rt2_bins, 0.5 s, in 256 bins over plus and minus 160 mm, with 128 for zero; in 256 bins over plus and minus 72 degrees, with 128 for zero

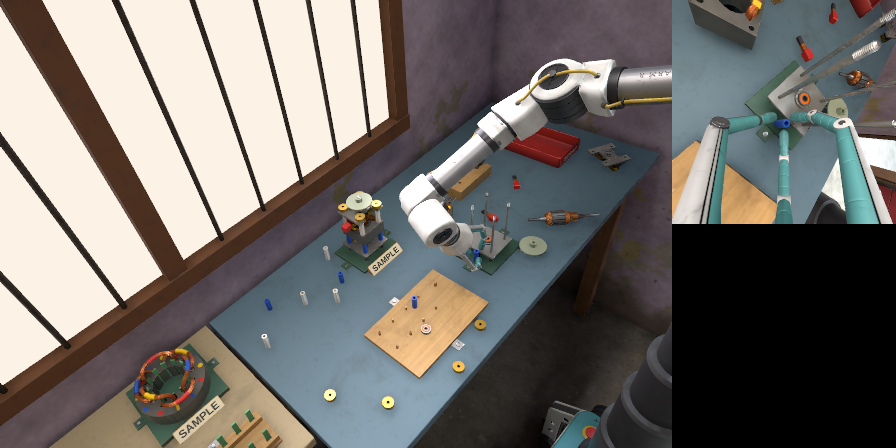R 493 -60 40, 1 -59 -81, -94 -29 20, 24, tips 0 -19 200, 16 9 200, -16 9 200. Base. Camera 5 688 1004, 61 -42 -68, -67 -73 -15

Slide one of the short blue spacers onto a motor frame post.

0 128 128 128 128 128 128 239 128 133 128 124 125 128 132 126 128 128 128 128
